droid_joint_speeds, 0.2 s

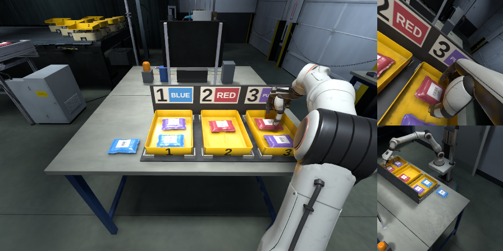R joints 28 25 74 4 56 -49, 719 -275 89, -1 -1 -100, 100 -6 -1, 57, tips 21 13 176, 21 120 178, 9 61 106, -14 57 94, -30 55 85. Torso joints 339. Base. Head 0 38. Camera 29 155 568, 79 0 -62, 0 -100 0

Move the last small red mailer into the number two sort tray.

[0.00, 0.00, 0.00, 0.00, 0.00, 0.00, 0.59, 0.000, 0.000, 0.000, 0.000, 0.000, 0.000, 0.000, 0.000, 0.000, 0.000, 0.000, 0.000, 0.000, 0.000, 0.000, 0.000, 0.000, 0.000, 0.00, 0.00, 0.00]
